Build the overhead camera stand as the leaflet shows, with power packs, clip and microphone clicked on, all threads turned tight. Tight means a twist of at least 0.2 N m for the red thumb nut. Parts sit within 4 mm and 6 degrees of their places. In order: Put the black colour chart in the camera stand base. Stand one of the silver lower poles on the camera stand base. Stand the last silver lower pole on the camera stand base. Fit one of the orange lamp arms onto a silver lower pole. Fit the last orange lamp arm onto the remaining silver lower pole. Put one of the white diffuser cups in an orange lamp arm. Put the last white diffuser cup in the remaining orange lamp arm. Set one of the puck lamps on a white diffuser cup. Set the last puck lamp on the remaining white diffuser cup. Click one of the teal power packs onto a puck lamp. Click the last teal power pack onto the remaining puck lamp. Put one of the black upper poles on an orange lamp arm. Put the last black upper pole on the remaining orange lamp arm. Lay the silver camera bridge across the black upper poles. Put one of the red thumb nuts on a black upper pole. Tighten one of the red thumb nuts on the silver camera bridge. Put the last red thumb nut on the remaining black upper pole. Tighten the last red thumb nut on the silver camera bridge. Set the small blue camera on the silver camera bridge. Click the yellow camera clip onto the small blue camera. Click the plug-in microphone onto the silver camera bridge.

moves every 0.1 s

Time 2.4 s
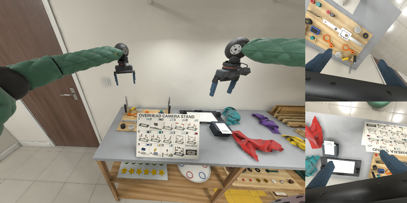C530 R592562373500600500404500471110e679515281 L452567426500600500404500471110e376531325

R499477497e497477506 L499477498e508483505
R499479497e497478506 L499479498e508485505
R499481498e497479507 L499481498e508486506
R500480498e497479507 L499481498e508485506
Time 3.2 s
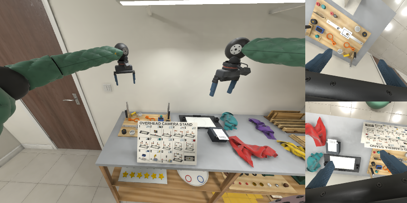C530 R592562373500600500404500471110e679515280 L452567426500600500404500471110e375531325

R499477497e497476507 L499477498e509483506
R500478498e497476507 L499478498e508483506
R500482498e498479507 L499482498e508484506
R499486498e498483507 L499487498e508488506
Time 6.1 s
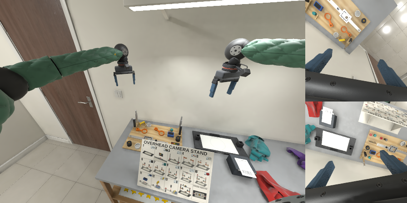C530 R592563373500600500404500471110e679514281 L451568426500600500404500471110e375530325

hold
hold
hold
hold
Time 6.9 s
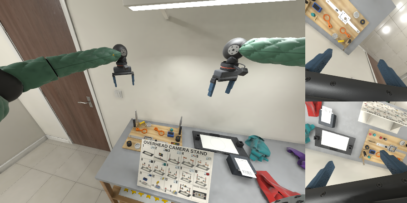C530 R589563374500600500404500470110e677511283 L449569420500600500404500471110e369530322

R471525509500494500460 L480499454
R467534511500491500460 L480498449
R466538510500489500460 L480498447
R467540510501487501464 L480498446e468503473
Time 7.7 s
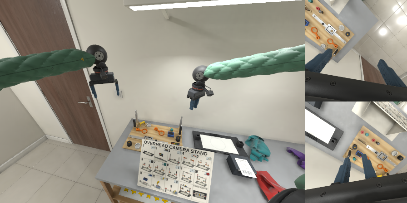C530 R563594384500600500418500442028e659499311 L433569378500600501404500471110e339531295

R476537506500488501500 L479498447
R482540506501488500500 L479498447
R485543504501487500500 L480498447e475505464
R487546503501486501500 L480498446e478502463
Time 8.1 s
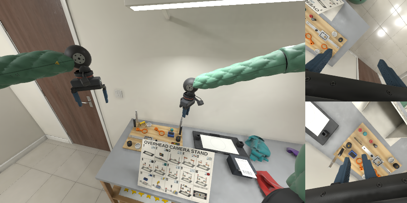C530 R555611387501600500430500428028e650500324 L425569357500600501404500471110e328533279

R490551502501486501500 L479498445
R492551502501486500500 L480498447
R492552501500486500500 L479499447
R493552501500486500500 L479499448
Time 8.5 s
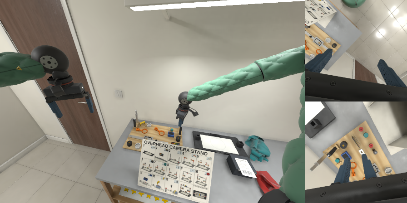C530 R551634389500600500446500416028e642506337 L417569335500600501404500471110e318535260

R495554500500486500500 L480499451e484507458
R496552500501486500500 L483499458e488505463
R497552500501486501500 L487499465e491505470
R499552500501487501500 L491499472
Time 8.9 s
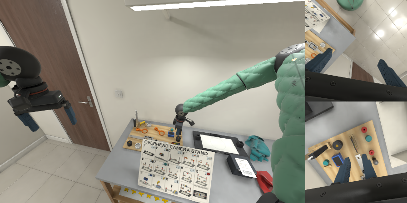C530 R550657390500600500465500406028e634516349 L410569318500600500404500471110e312537242

R500547499501490500500 L494498482
R500541500500493500500 L497499489
R500533499500496500500 L499499494
R501525499
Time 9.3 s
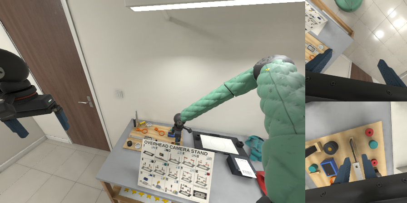C530 R549676390500600499476500403028e627525357 L408569312500600500404500471110e311538237

R500515499501499501500
R500509498
R501503499
R501500499
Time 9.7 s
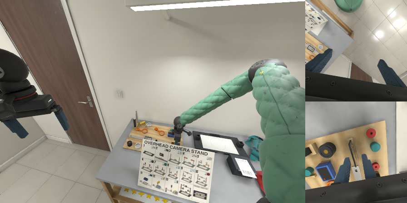C530 R549681390499600500477500403028e625528359 L408569312500600500404500471110e311538236

hold
L500499499
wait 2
L501498498
R501497498
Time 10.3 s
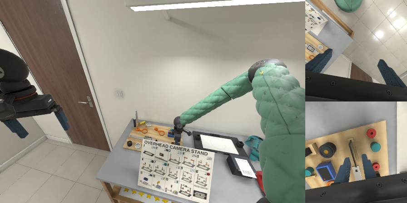C530 R550681390499600500477500403028e626529359 L408569312500600500404500471110e311538237

hold
L500498498
hold
hold
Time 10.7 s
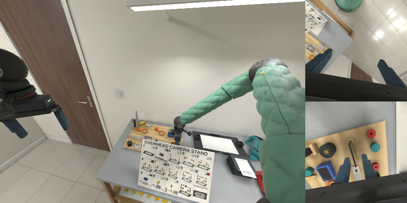C530 R550681390499600500477500403028e626528359 L408569312500600500404500471110e310538236

R500505502500500499500e483501510
R501513504e470497516
R501520504500499499500e451492523
R500522502e438488525
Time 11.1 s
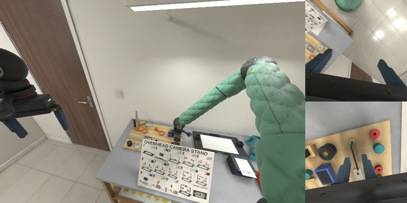C530 R550686391500600500477500403028e615526363 L408568312500600500404500471110e310538237

R500517502e440490522
R500510500e455495515
R501504498e476500508
Re488504505
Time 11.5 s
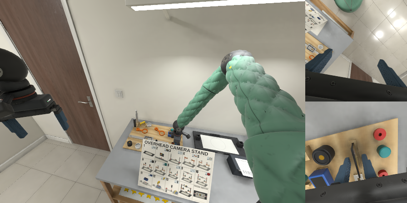C530 R550691391501600500477500403028e598520369 L408569312500600500404500471110e311538236

hold
hold
R501500499500500500472
hold
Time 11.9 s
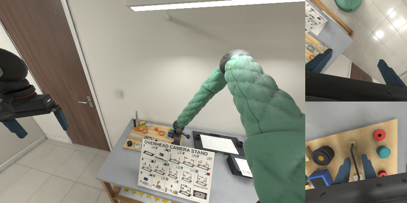C530 R550692392500600500477500403028e596520370 L408569312500600500404500471110e311538236

hold
R501499499
hold
hold
hold
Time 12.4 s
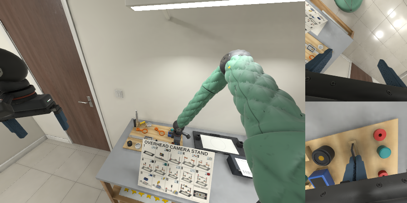C530 R550692392501600500477500403003e597520369 L408569312500600500404500471110e311538236

hold
hold
R500493499e512507498
R500486499e527508493
R503476499e538502487
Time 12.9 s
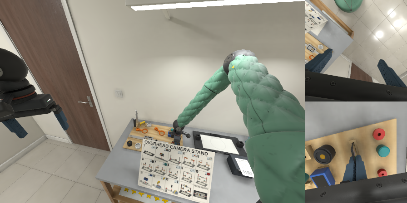C530 R550689392501600500477500403003e602520367 L408568312500600500404500471110e311538236

R508469500
R514467502
R519470504
R525476506
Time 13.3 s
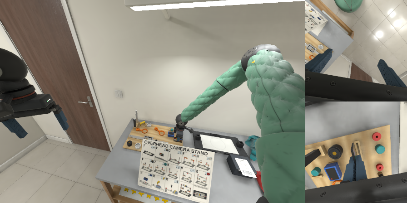C530 R555676393500600500477500403003e615515360 L408568312500600500404500471110e310538236

R531480508
R538485510
R545488511
R549492512e531508482
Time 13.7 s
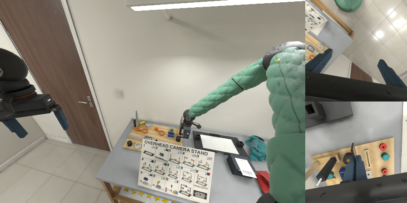C530 R570670397500600500477500403003e631513350 L408568312500600500404500471110e311538236

R554494514e531510481
R554498514e529515483
R555500515e529518483
R555501515e526518484
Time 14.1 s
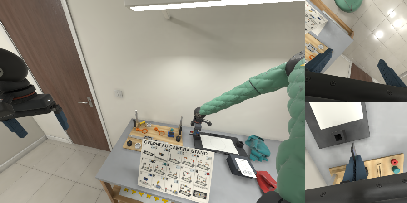C530 R592669404500600500478500403003e645518340 L408568312500600500404500471110e310538237

R556501514e523518485
R555502514
R553501514
R554502514
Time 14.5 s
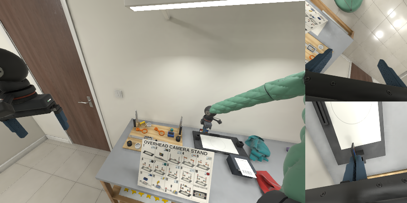C530 R616671410500600500477500403003e657525331 L408568312500600500404500471110e310538237

R554503514e511519494
R553506514
R549508513
R543512511
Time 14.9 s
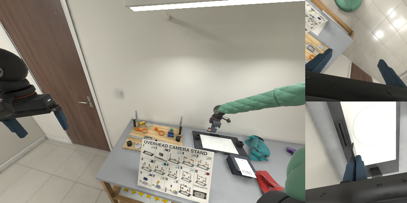C530 R638674417500600500477500403003e663534326 L408568312500600500404500471110e310539237

R535514508
R525516505
R516516503
R507513501
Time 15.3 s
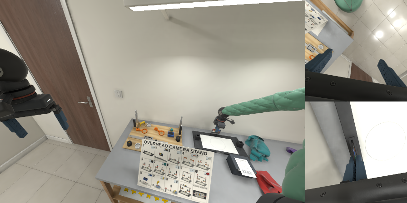C530 R649682420500600500477500403003e663540327 L407568312500600500404500471110e309539236

R502508499
R499503498
hold
hold
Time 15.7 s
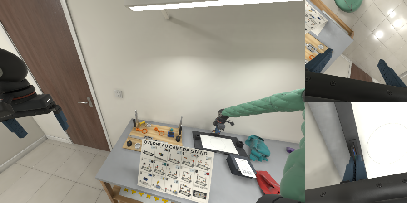C530 R650685420500600500477500403003e663542328 L407568312500600500404500471110e310539236

hold
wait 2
R499496499
hold
hold
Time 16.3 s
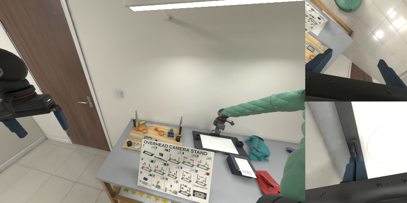C530 R650685420500600500477500403003e663542328 L407568312500600500404500471110e310539236

hold
R499498498
R499500498499499500500
R499501498
R499501499
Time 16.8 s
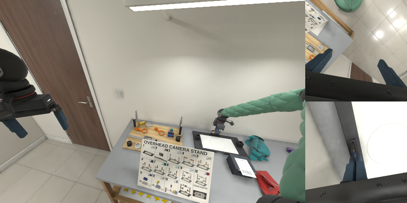C530 R650686420500600499478499402003e662542329 L407568312500600500404500471110e310539236

R500500498
R500499498
R500499498
R499500498
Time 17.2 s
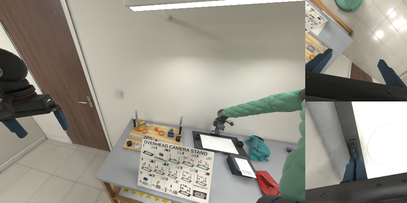C530 R650687420500600499478499402003e662543330 L407568312500600500404500471110e310539236

R499501498
R500502498
R500502498
R499502498
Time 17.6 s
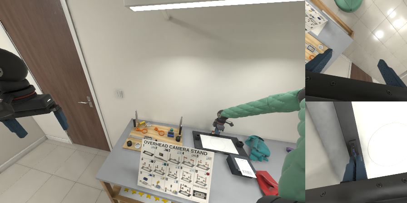C530 R650688420500600499478499402003e661544330 L407568312500600500404500471110e310539236

R499502498
hold
R499498498
hold
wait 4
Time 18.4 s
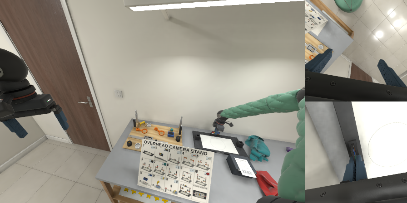C530 R650689420500600499478499402003e661544331 L407568312500600500404500471110e310539236

R499498498500500500515
hold
R500498498
R500497499
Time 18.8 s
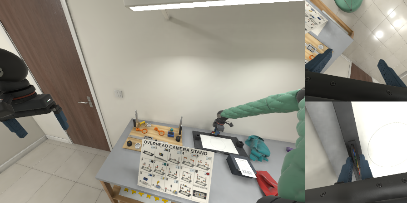C530 R650689420500600499478499402018e661544331 L407568312500600500404500471110e310539236

hold
R499492499
R499485499
R499477499
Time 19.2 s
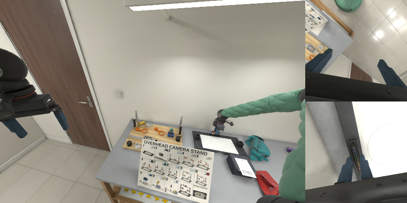C530 R650686420500600499478499402018e662543330 L407568312500600500404500471110e310539236

R498473498
R489471500
R476472503500500499524
R463474507
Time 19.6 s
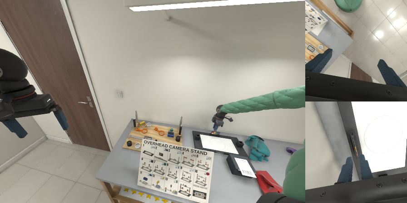C530 R643675422501600500478500402022e663538327 L407568312500600500404500471110e309539237

R453476509e477482523
R447477510e473481526
R446478510e471482527
R447480509500500501500e471487527
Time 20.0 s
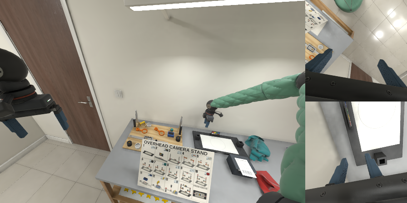C530 R622666427501600499478500402042e655529334 L408569312500600500404500471110e310539236

R447481510e469487527
R445481510
R445481510
R444482511
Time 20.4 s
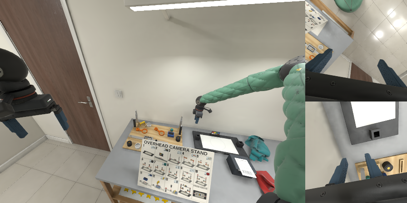C530 R599659432501600500478500402042e643522343 L408568312500600500404500471110e310538236

R445483510
R448484510e462492526
R453486509501500500500
R461490507
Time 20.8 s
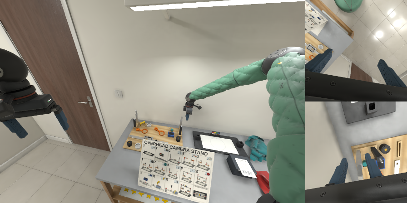C530 R578654436501600500478500402042e631517351 L408569312500600500404500471110e310538236

R468494504
R479498503
R487500502
R496501500
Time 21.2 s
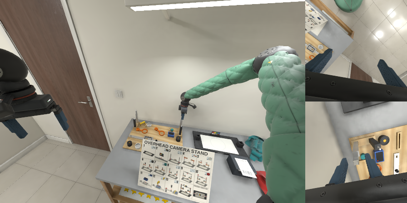C530 R570654438501600500478500402042e624517355 L408569312500600500404500471110e311538236

R499500499
hold
hold
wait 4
R501499498
